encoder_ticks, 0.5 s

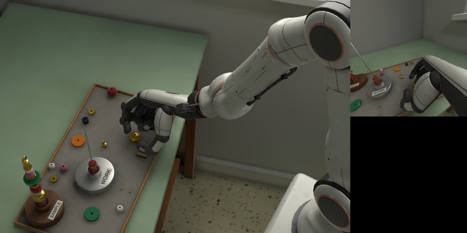R joints 19 14 141 115 41 -111, 568 9 44, 26 60 -76, 92 -40 0, 22, tips 24 36 155, 24 97 157, 9 62 106, -14 57 93, -30 56 85. Torso joints 464. Base. Camera 102 588 1144, 30 -51 -80, -86 -52 0
2261,2212,3656,3356,2515,791,22,24,36,155,24,97,157,9,62,106,-14,57,93,-30,56,85,464,0,0,2048

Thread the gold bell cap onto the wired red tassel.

2255,2213,3641,3418,2432,766,22,24,36,155,24,97,157,9,62,105,-14,57,93,-30,56,85,464,0,0,2048
